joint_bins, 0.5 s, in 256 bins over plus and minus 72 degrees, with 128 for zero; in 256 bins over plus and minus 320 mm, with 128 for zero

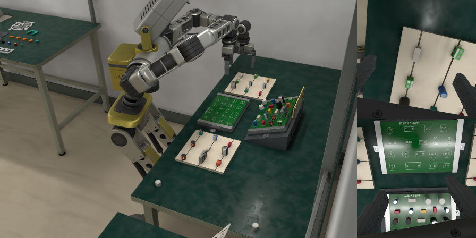R joints 126 1 -104 79 -52 86 -108, 398 62 1053, 0 0 -100, 0 100 0, 83. L joints 83 77 -84 96 88 -89 -83, 417 432 876, 0 0 -100, 98 -20 0, 110. Torso joints 343. Base. Camera 628 -1536 1936, -23 78 -59, 97 25 -5

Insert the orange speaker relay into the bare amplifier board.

123 156 119 160 116 117 132 83 128 128 128 128 128 128 128 255 128 128 128 128
